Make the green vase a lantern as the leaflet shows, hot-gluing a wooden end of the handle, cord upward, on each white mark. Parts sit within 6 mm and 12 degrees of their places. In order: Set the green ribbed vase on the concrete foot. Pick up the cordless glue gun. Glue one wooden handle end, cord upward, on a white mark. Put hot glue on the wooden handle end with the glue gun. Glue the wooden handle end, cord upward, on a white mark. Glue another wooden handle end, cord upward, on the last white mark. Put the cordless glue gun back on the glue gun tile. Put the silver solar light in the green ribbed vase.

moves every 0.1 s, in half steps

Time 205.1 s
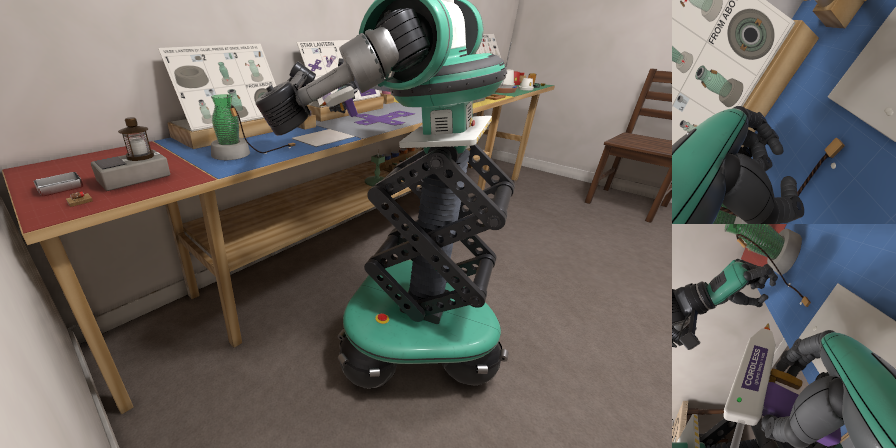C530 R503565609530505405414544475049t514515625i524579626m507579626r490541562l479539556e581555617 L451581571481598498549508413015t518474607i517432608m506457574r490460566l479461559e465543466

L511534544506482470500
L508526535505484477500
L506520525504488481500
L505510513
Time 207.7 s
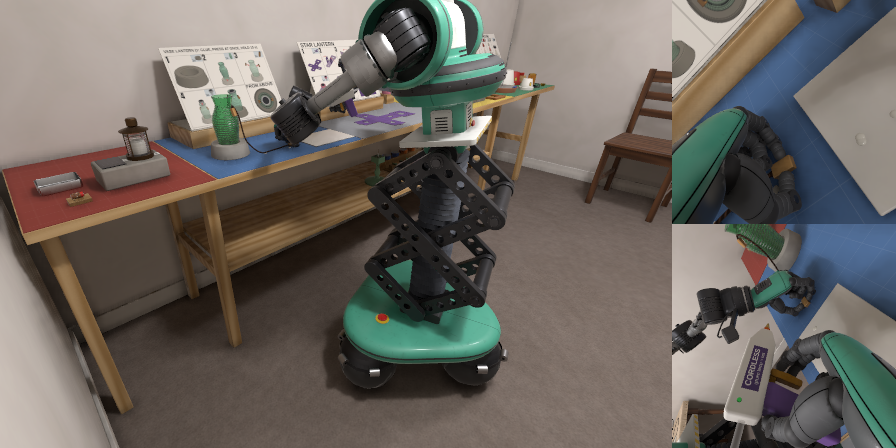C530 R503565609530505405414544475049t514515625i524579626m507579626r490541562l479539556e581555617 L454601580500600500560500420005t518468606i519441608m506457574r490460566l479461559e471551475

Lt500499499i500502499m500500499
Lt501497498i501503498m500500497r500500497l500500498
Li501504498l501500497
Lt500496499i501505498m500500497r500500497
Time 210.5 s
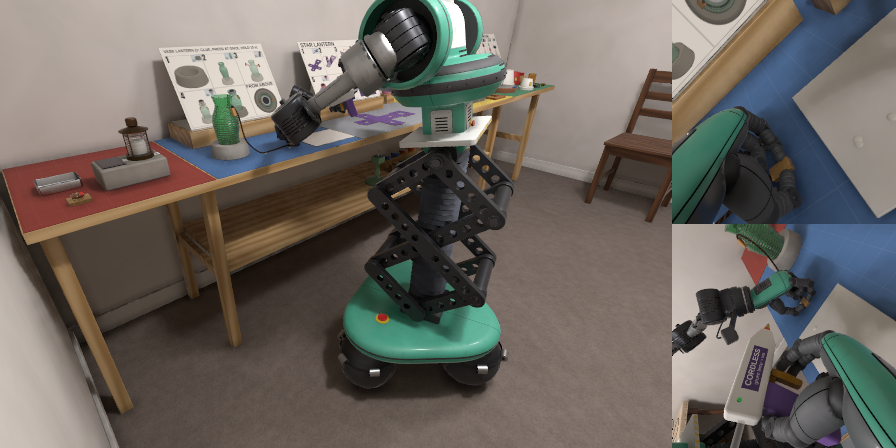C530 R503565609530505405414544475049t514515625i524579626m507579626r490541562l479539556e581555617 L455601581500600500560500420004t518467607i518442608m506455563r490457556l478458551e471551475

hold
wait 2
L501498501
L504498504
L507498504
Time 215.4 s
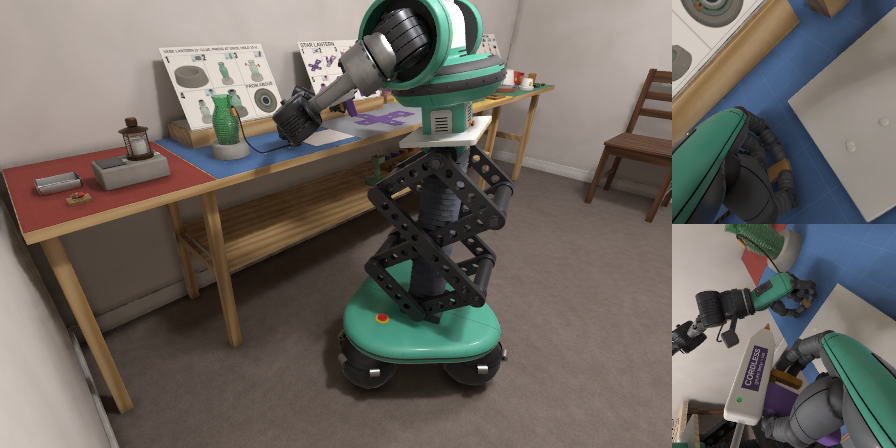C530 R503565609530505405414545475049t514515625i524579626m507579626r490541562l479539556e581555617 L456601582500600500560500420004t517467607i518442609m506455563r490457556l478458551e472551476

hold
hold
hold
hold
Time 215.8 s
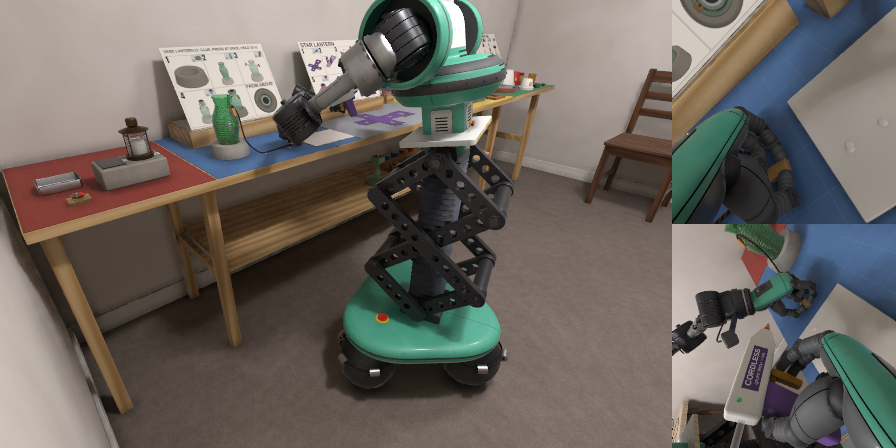C530 R503565609530505405414544475049t514515625i524579626m507579626r490541562l479539556e581555617 L456601582500600500560500420004t517467607i518442609m506455563r490457556l478458551e472551476

hold
hold
hold
hold
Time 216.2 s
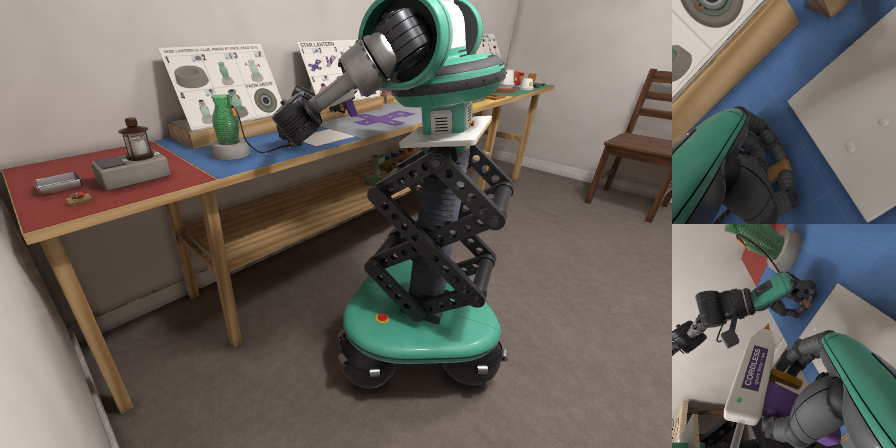C530 R503565609530505405414544475049t514515625i524579626m507579626r490541562l479539556e581555617 L456601582500600500560500420004t517467607i518442609m506455563r490457556l478458551e472551476

hold
hold
L503498503
hold
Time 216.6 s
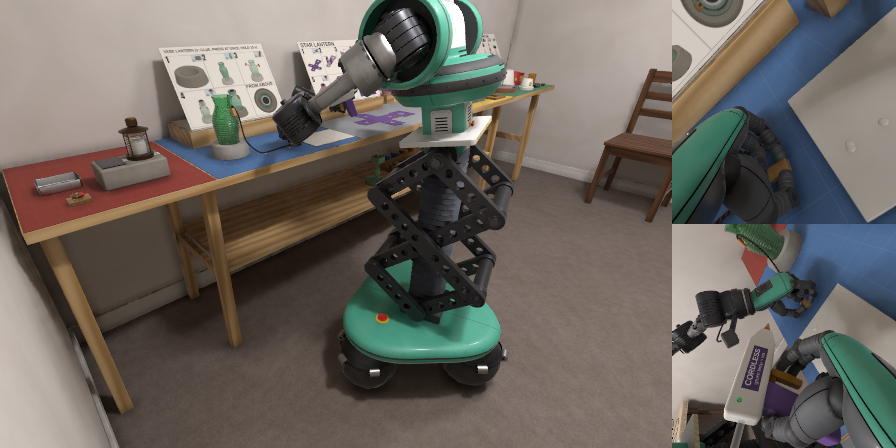C530 R503565609530505405414544475049t514515625i524579626m507579626r490541562l479539556e581555617 L456601582500600500560500420004t517467607i518441609m506455563r490457556l478458551e472551476

hold
L507498504
L509498505
hold
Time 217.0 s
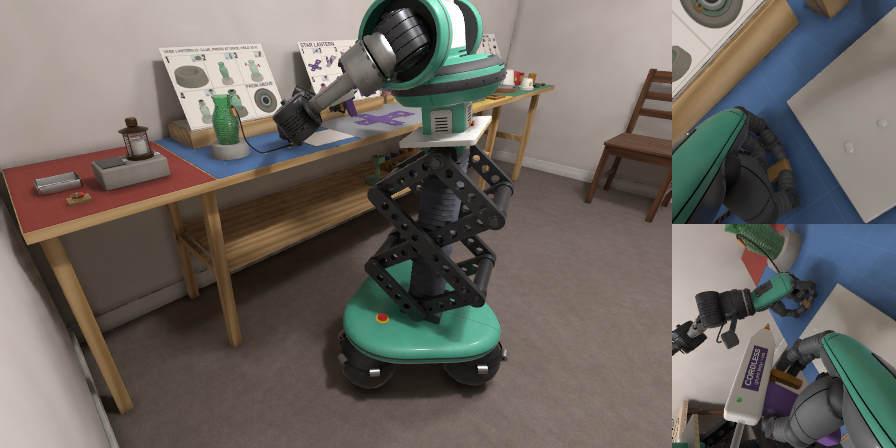C530 R503565609530505405414545475049t514515625i524579626m507579626r490541562l479539556e581555617 L457601582500600500561500420004t517467607i518441609m506455563r490457556l478458551e472552477

L506498505
hold
hold
hold
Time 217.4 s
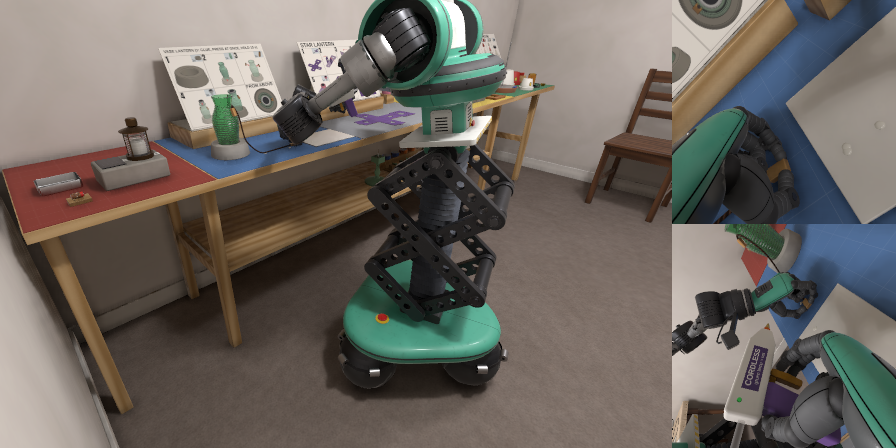C530 R503565609530505405414544475049t514515625i524579626m507579626r490541562l479539556e581555617 L457601582500600500561500420004t517467607i518441609m506455563r490457556l478458551e472552477

hold
hold
hold
hold
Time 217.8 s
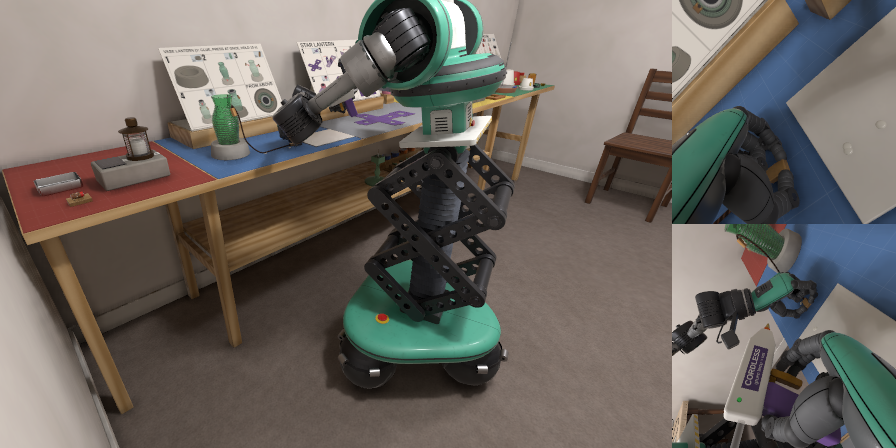C530 R503565609530505405414545475049t514515625i524579626m507579626r490541562l479539556e581555617 L457601582500600500560500420004t517467607i518441609m506455563r490457556l478458551e472552477

hold
hold
hold
hold
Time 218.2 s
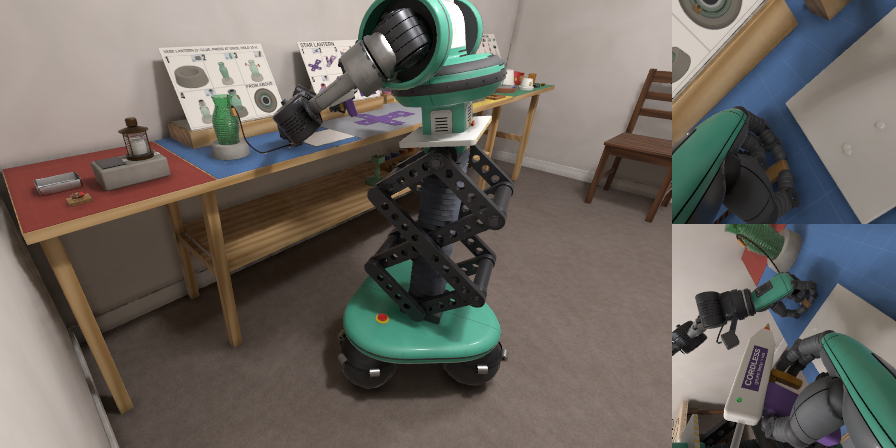C530 R503565609530505405414544475049t514515625i524579626m507579626r490541562l479539556e581555617 L457601583500600500560500420004t517467607i518442609m506455563r490457556l478458551e472552477

hold
hold
hold
hold
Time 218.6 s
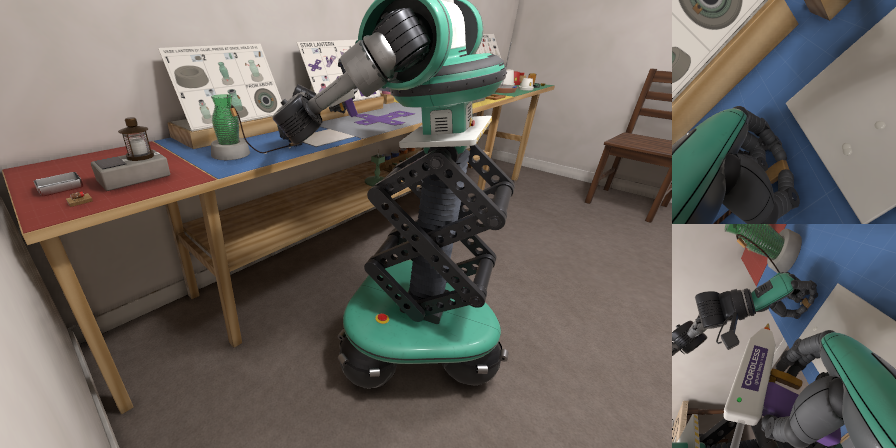C530 R503565609530505405414545475049t514515625i524579626m507579626r490541562l479539556e581555617 L457601582500600500560500420004t517467607i518441609m506455563r490457556l478458551e472552477

hold
hold
hold
hold
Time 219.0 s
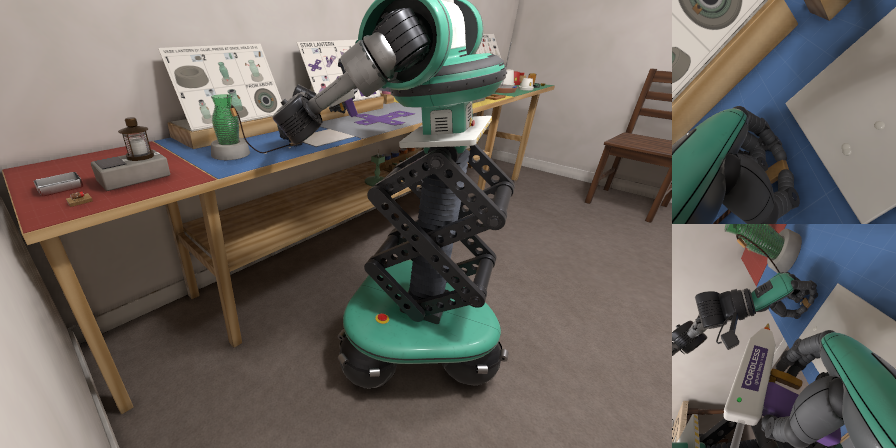C530 R503565609530505405414545475049t514515625i524579626m507579626r490541562l479539556e581555617 L457601582500600500560500420004t517467607i518442609m506455563r490457556l478458551e472552477

hold
hold
hold
hold
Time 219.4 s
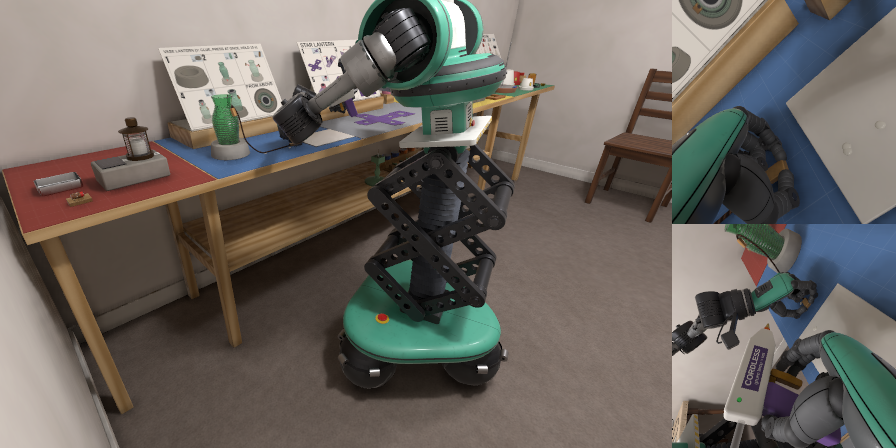C530 R503565609530505405414544475049t514515625i524579626m507579626r490541562l479539556e581555617 L457601582500600500561500420004t517467607i518441609m506455563r490457556l478458551e472552477

hold
hold
Lt503482490i505521484
hold
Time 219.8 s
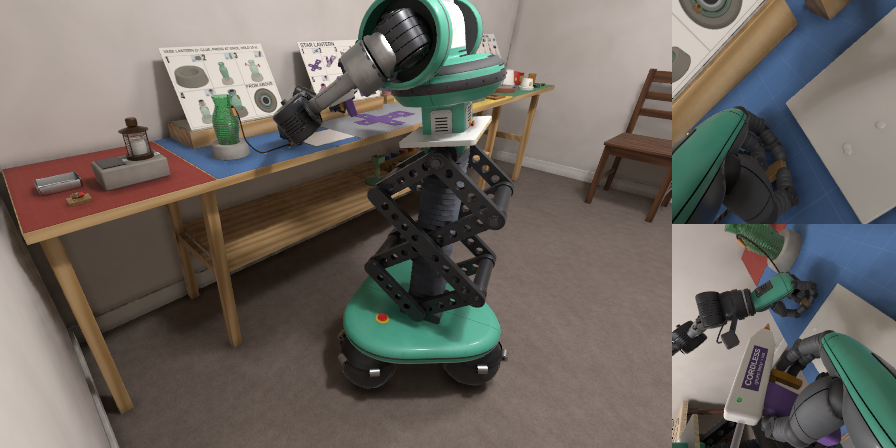C530 R503565609530505405414544475049t514515625i524579626m507579626r490541562l479539556e581555617 L457601582500600500560500420002t517465605i518442609m506455563r490457556l478458551e472552477

hold
hold
hold
hold
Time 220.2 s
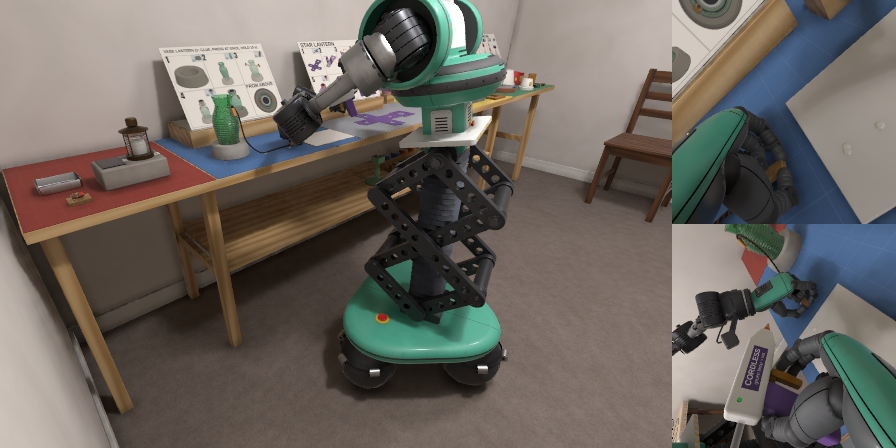C530 R503565609530505405414544475049t514515625i524579626m507579626r490541562l479539556e581555617 L457601582500600500560500420002t518465605i518442609m506455563r490457556l478458551e472552477

hold
hold
hold
hold
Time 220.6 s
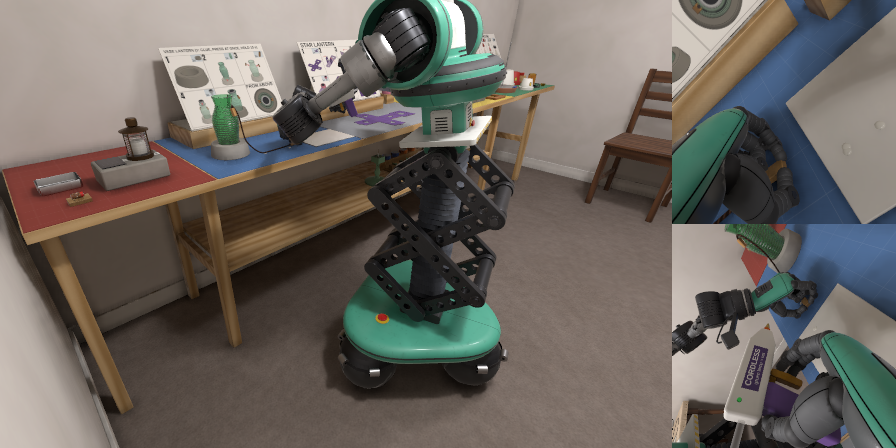C530 R503565609530505405414544475049t514515625i524579626m507579626r490541562l479539556e581555617 L457601582500600500560500420002t518465605i518442609m506455563r490457556l478458551e472552477

hold
hold
Lt502482491i505521483
hold
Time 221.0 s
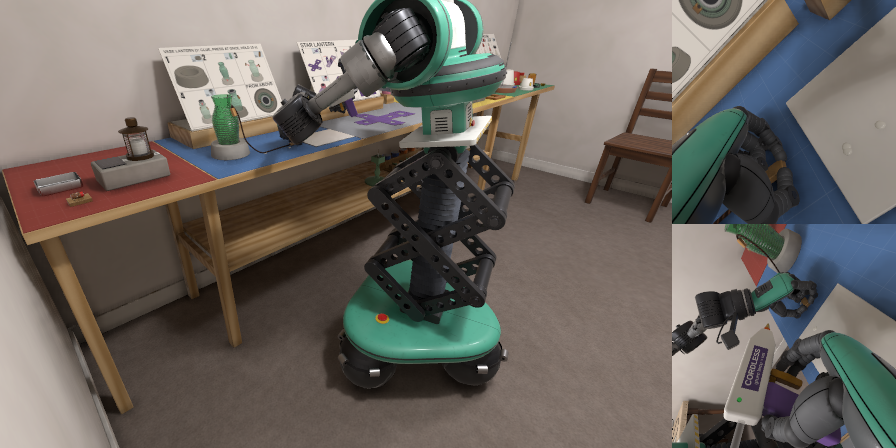C530 R503565609530505405414544475049t514515625i524579626m507579626r490541562l479539556e581555617 L457601582500600500561500420002t518465605i518442609m506455563r490457556l478458551e472552477

hold
hold
hold
hold
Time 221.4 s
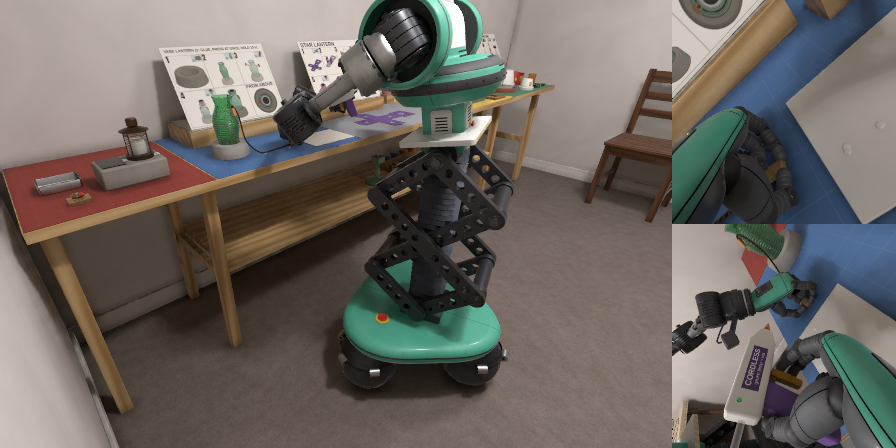C530 R503565609530505405414545475049t514515625i524579626m507579626r490541562l479539556e581555617 L457601582500600500560500420002t517465605i518442609m506455563r490457556l478458551e472552477

hold
hold
hold
Lt503483492i505521482
